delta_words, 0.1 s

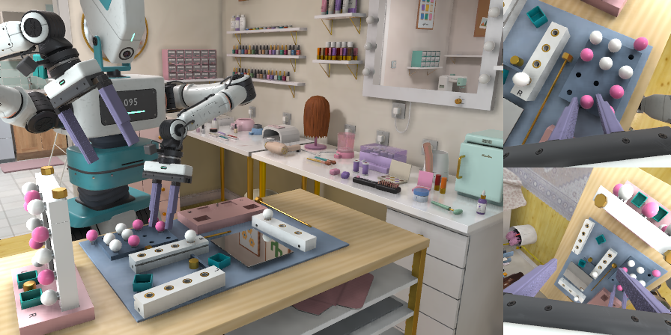R -285 196 853, 43 90 -4, -78 39 49, 128. L -245 461 1093, -11 94 -32, -94 0 34, 38. Base. Camera 503, 0 27 96, 100 -1 0

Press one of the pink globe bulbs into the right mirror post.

R right 0 tipaway 0 L down 3 tipaway 0 B500500500
